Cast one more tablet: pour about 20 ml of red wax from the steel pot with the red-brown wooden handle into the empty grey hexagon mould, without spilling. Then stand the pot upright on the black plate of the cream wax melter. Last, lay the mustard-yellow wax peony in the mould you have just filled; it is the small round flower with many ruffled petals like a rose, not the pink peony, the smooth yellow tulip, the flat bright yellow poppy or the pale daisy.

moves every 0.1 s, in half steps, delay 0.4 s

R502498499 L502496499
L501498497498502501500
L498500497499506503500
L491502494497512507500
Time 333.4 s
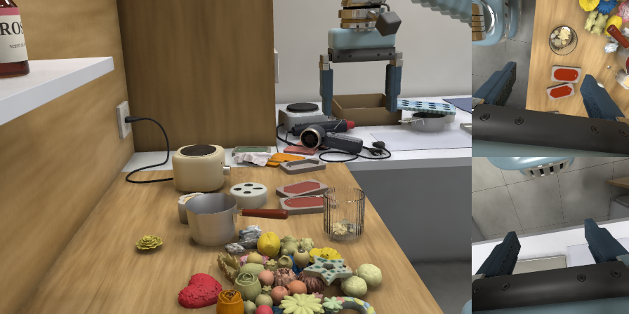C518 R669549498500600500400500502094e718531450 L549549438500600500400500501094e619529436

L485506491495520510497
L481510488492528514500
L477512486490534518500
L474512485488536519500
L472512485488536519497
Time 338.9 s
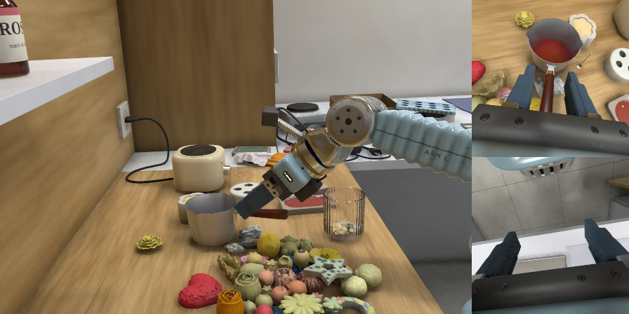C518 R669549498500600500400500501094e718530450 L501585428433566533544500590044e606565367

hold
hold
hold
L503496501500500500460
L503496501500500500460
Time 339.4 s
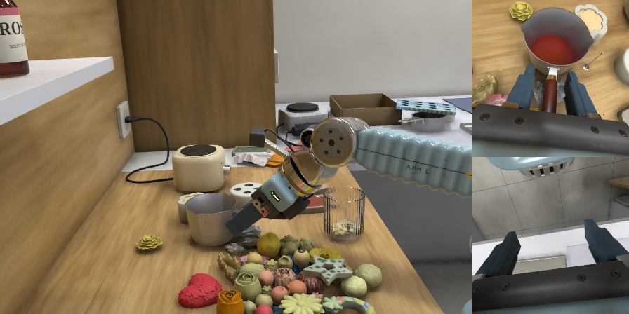C518 R669549498500600500400500501094e718531450 L497592430433567533544500590044e603565368

L502496499500500500460
L502498499500500500473
hold
hold
L500492500
L501482502
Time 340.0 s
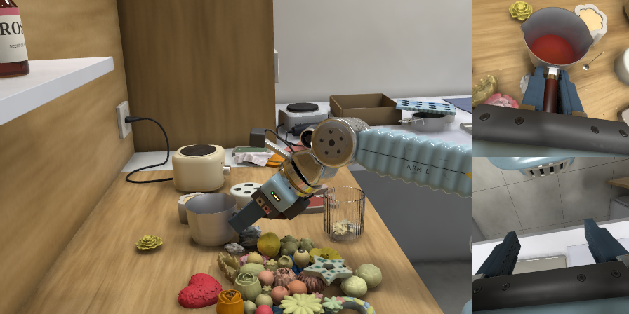C518 R669549498500600500400500501094e718531450 L497592430433567533544500590020e603565368

L502464503
L505440504
L507422512
L513414525499504503500
L522424543496510505500
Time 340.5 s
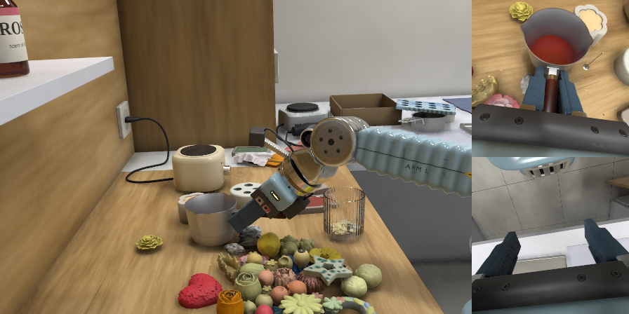C518 R669549498501600500400501501094e718531450 L497592430433567533544500590020e603565368

L530446564495518508500
L540468583494524509500
L547488598492528510500
L552498607489530509500
L553502608489530509500
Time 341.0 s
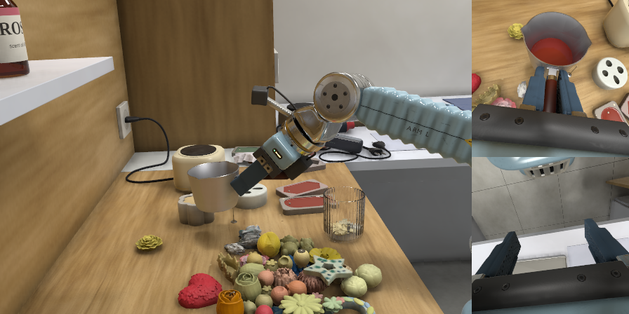C518 R669549498501600500400501501094e718531450 L500576434434567534546501589020e601561372

L554502610490532511500
L555504607490532511500
L555504607490530511500
L551506600489526512500
L547508591488522515500
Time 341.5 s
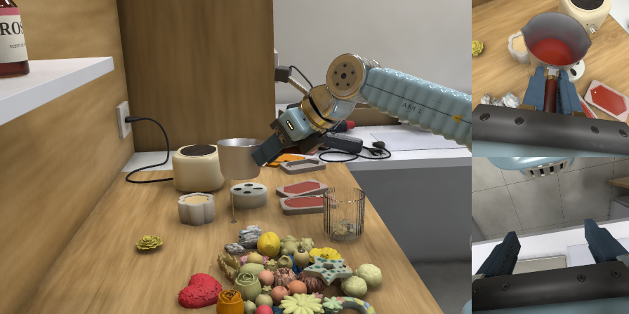C518 R669549498501600500400501501094e718531450 L510573458438566543564512576020e598557376

L540512576485518521500
L534514562483512525500
L526516550480506529500
L522518543478502533500
L523520540479500534500
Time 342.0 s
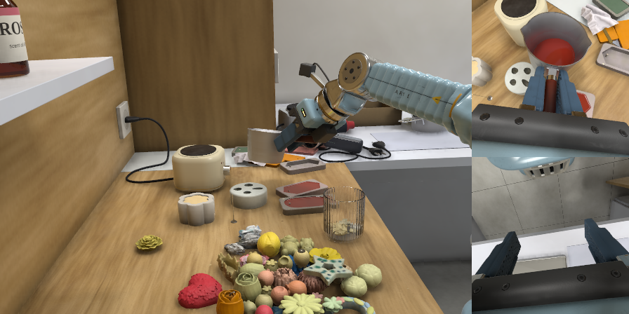C518 R669549498501600500400501501094e718531450 L522575483442565550578526557020e593552384

L521520538479500534500
L520516532483500529500
L517512527484500524500
L512506519489500516500
L507502512495500510500
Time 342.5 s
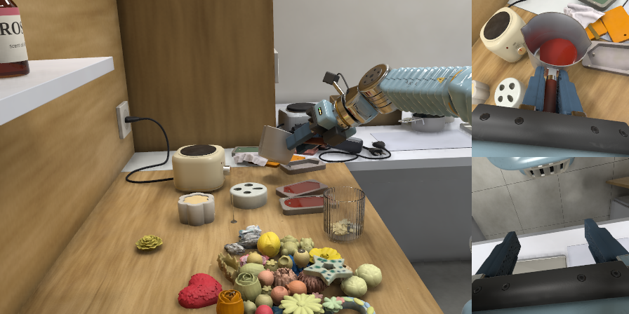C518 R669549498501600500400501501094e718531450 L529580496430557542571553546020e597543395

L505498504499502506500
hold
hold
hold
hold
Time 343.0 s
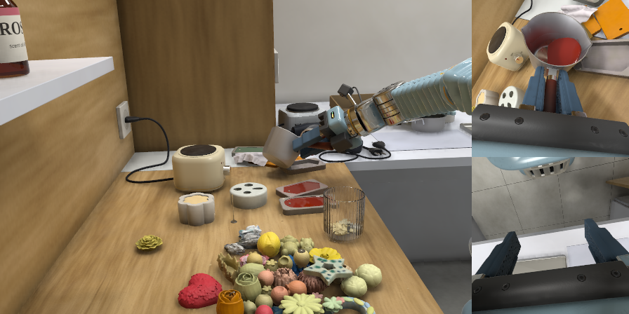C518 R669549499501600500400501501094e718531450 L532584502420548536560570539020e598538405

hold
hold
hold
hold
L504494500499500506500
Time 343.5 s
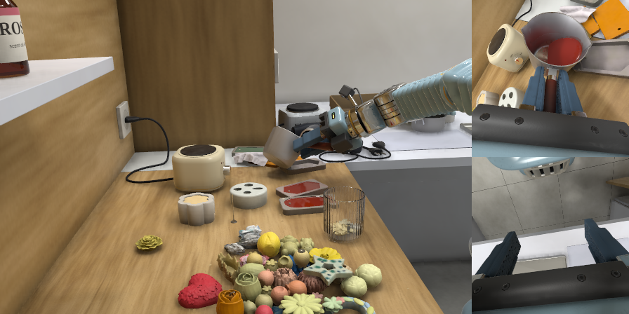C518 R669549499501600500400501501094e718531450 L532584502420548537560570539020e598538405

L506494501496502512500
L507494503494504520500
L507494503493506523500
L507494503493506523500
L507494503493504519500
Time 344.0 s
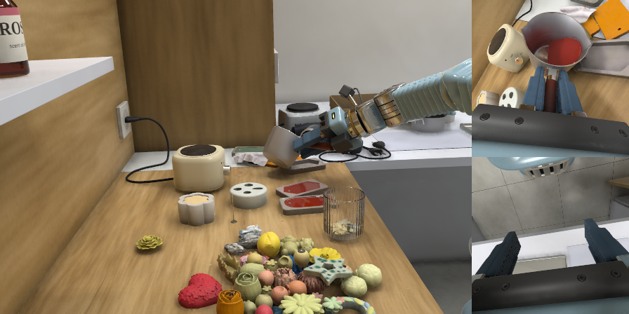C518 R669549498501600500400501501094e718531450 L532584502420547537559571538020e598538405

L506496501493502516500
L506496501493502511500
L504496500495500510500
L504496500496500509500
L504496500496500509500
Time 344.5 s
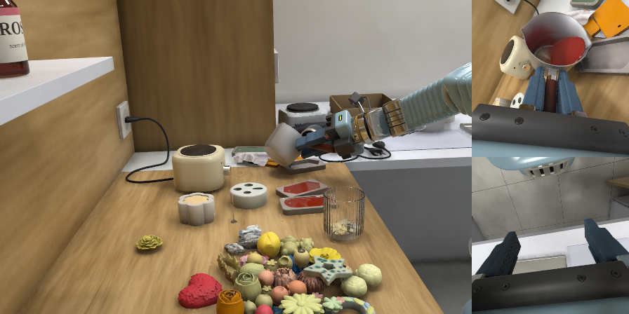C518 R669549498501600500400501501094e718531450 L533584503414536537548582532020e598537407

L504496500494500509500
L504496500494500509500
L504496500496500509500
L503496501498500508500
L502496499497500507500
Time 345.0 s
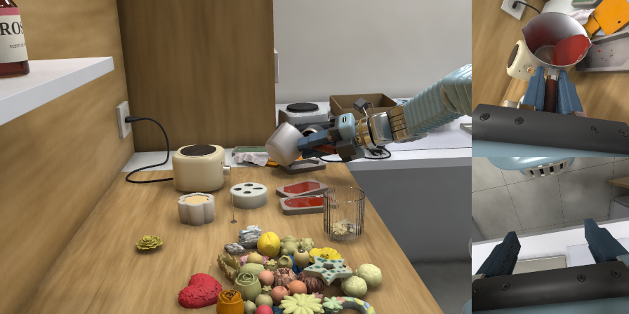C518 R669549499501600500400501501094e718531450 L534584504412530536541587527020e598537409

hold
hold
L503496498
hold
hold
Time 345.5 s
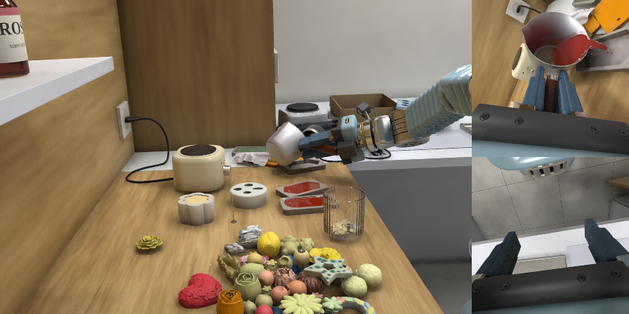C518 R669549499501600500400501501094e718531450 L534584504410526535535591524020e597536411

hold
hold
hold
hold
hold
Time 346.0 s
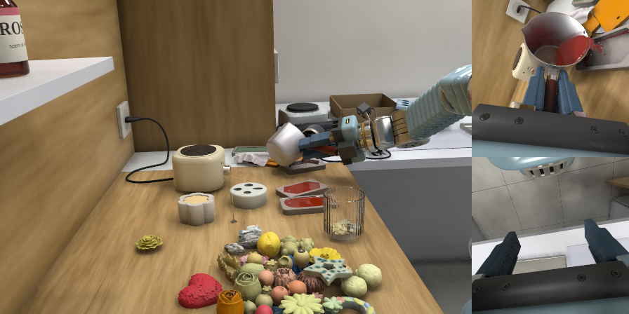C518 R669549499500600500400501501094e718531450 L534584504410526535535591523020e597536411

hold
hold
L501494497502500496500
L499494498506500491500
L498492497510500486500
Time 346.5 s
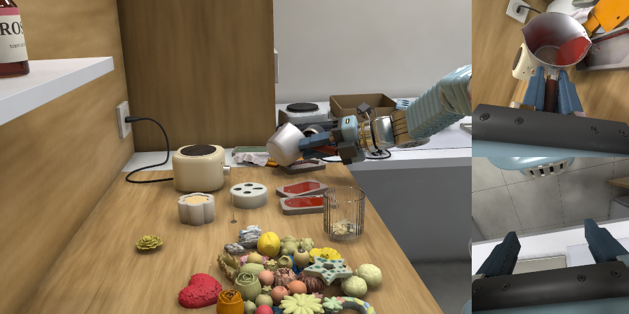C518 R669549499501600500400501501094e718531450 L534584504410526535535591523020e597536411

L497492495514500484500
L496492493514500482500
L497492495514500482500
L500492496511500484500
L500492496509500488500
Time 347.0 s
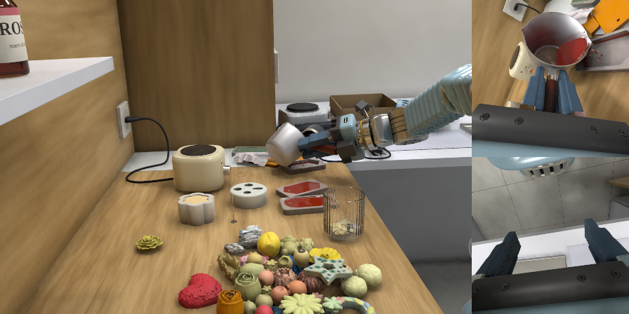C518 R669549499500600500400501501094e718531450 L534584504411529536540588526020e598537410

hold
hold
hold
hold
hold
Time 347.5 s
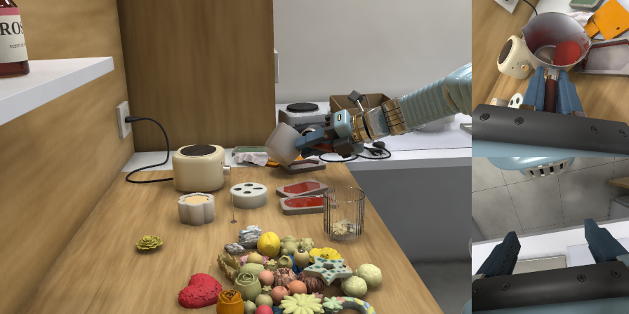C518 R669549499500600500400500501094e718531450 L533583503416538539552578534020e598538405

hold
hold
hold
hold
hold
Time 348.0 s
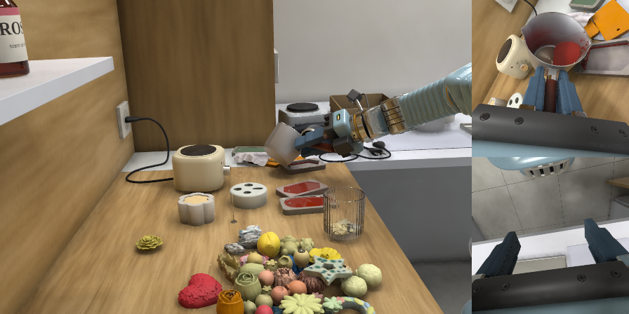C518 R669549499501600500400501501094e718531450 L533583503417539539552578535020e598538405

hold
hold
hold
hold
hold
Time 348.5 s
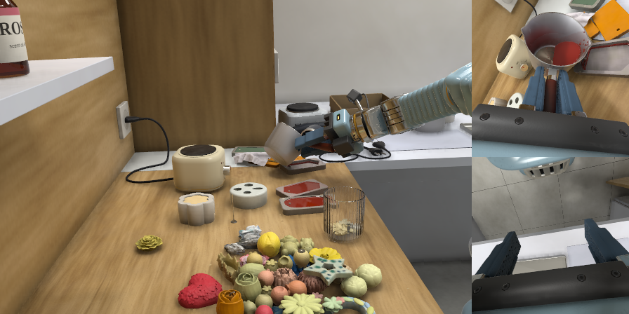C518 R669549499501600500400501501094e718531450 L533583503417539539552578535020e598538405

L502494499502500496500
L501492497506500491500
L501490497510500486500
L501488497516500481500
L500484496519500474500
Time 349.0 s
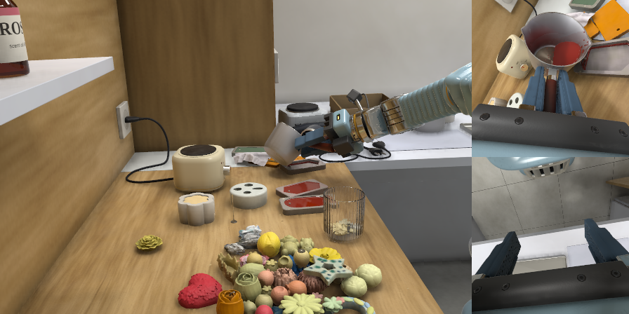C518 R669549499501600500400501501094e718531450 L533583503417539539552578535020e598538405

L498480497522500467500
L501480497524500466500
L498478497524500466500
L494476494522496470500
L487472494521490473500
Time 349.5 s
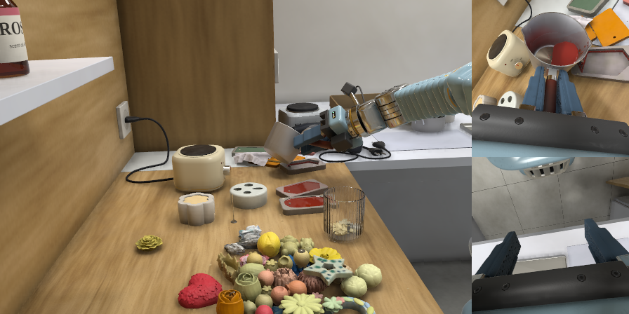C518 R669549499500600500400500501094e718531450 L532582503422546543562566542020e598539402

L478468495520482476500
L470464493519474481500
L461460491516468483500
L459456490515466486500
L456456490513464487500
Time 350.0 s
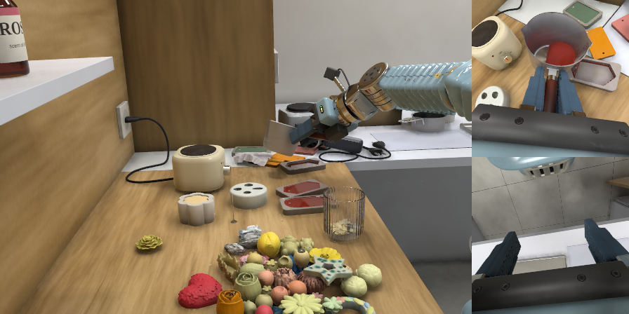C518 R669549498500600500400500501094e718531450 L531578502435557551576538553020e596543397

L454458491513464487500
L447462490513466487500
L437468490513468487500
L421478486511470491500
L407486487509472492500
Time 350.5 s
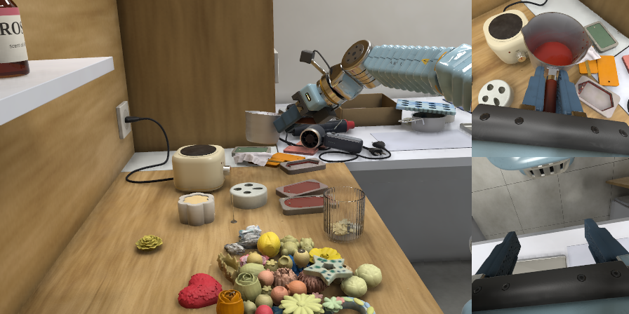C518 R669549498500600500400500501094e718531450 L521569501433561542564519575020e595540404

L402498486509476492500
L407508487508480495500
L427520489506486499500
L450526491504492500500
L475526494502496499500
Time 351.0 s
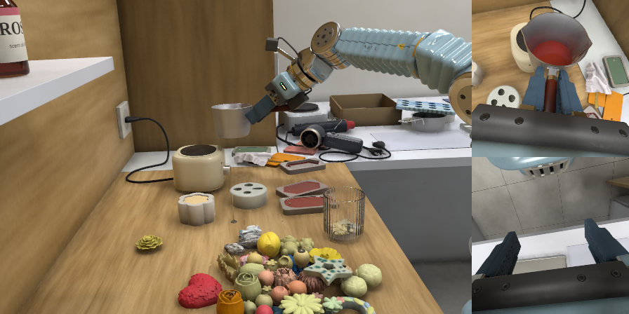C518 R669549498500600500400500501094e718531450 L504564498430565529543506590020e592537417

L492522495
L501514497
hold
L502502499
hold
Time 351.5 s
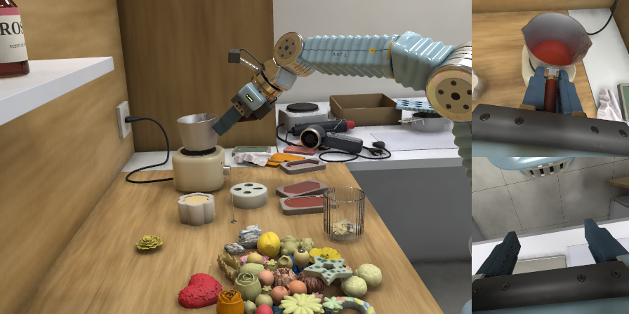C518 R669549499500600500400500501094e718531450 L488569497430567525533500594020e588536428

L502498499
hold
hold
L502498499500500500526
hold
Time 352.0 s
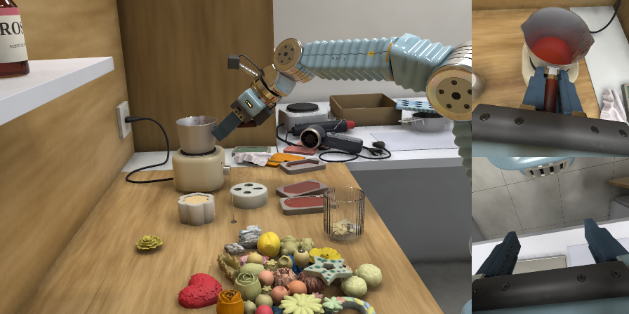C518 R669549498500600500400500501094e718531450 L488571496430567524532500595020e588536428

hold
hold
hold
hold
L505490497
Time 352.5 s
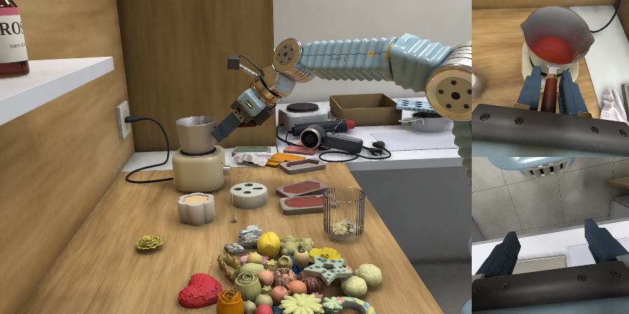C518 R669549499501600500400501501094e718531450 L488572497430567524533500595035e588536428

L510482494
L521466492
L534448486
L543432483
L549420477500498500500
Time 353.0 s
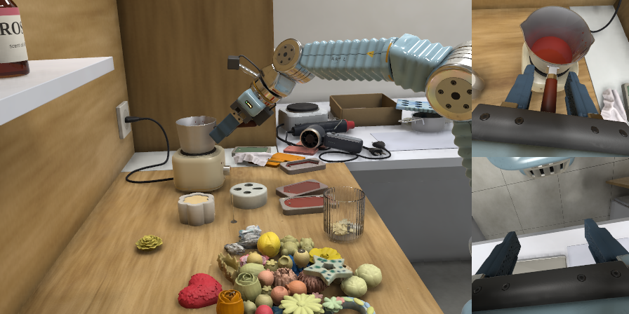C518 R669549499500600500400500501094e718531450 L488571497430567524533500595046e588536428

L542428469501492497503
L525446461501486494500
L499470449502478492505
L477492437502468487500
L462508427502462485504
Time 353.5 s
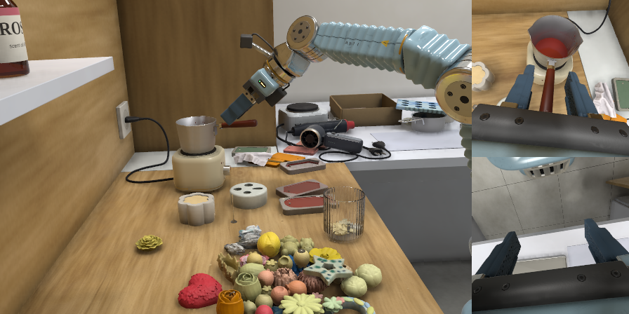C518 R669549498501600500400501501094e718531450 L496559493430567524532500595046e590536421

L456516426502460485500
L455518424503460486505
L455520424503460486500
L455518424503460486505
L455518424502460485500
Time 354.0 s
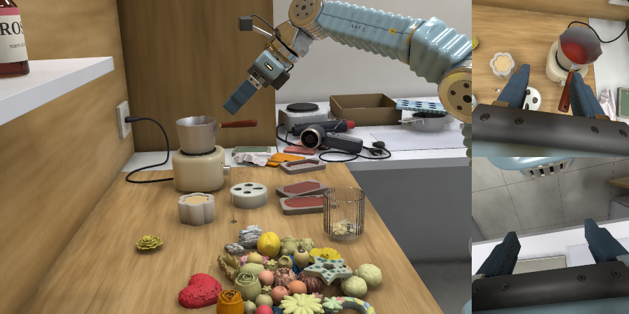C518 R669549498500600500400500501094e718531450 L495554481432572511513497599058e590536422

L458518425502460485504
L458520425502460485500
L459528427502462487503
L460540431503464489500
L461558433503468489500
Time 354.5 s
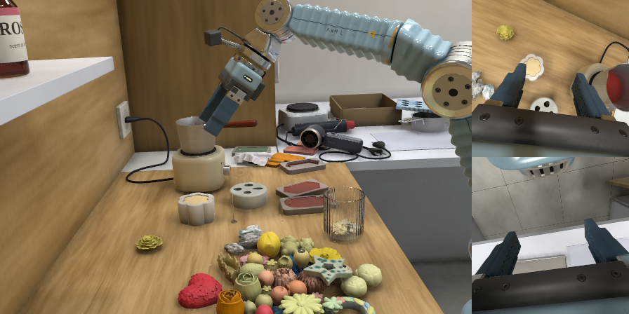C518 R669549498500600500400500501094e718531450 L483559463441581492479495598068e586537434

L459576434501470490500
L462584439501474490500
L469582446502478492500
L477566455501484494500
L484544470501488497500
